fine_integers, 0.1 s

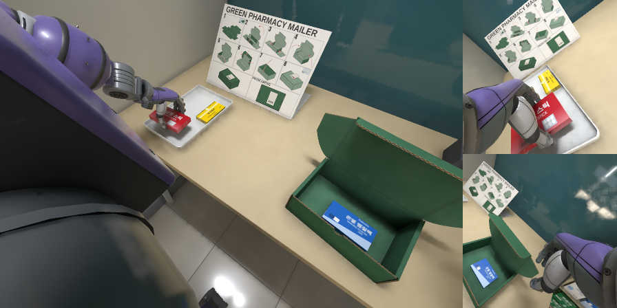R 460 -174 339, 3 1 -100, 93 38 3, 34, tips 15 23 125, 21 71 126, 4 71 126, -12 72 122. L 339 561 62, 0 0 -100, -98 -19 -1, 65, tips 15 -5 125, 21 -86 125, 4 -86 125, -13 -85 121. Base. Head 46 53. Camera 121 53 545, 42 43 -80, 72 -70 0
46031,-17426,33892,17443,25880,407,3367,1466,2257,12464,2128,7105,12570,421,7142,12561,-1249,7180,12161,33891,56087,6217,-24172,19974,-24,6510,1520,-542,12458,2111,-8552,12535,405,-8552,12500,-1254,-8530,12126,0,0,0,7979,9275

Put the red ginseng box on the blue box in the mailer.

46031,-17452,33873,17445,25884,414,3373,1478,2237,12466,2126,7109,12569,424,7146,12558,-1247,7183,12158,33882,55935,7317,-24239,20029,-13,5010,1511,-1663,12454,2103,-7892,12530,405,-8201,12473,-1248,-8383,12124,-17,-19,-1,7972,9274
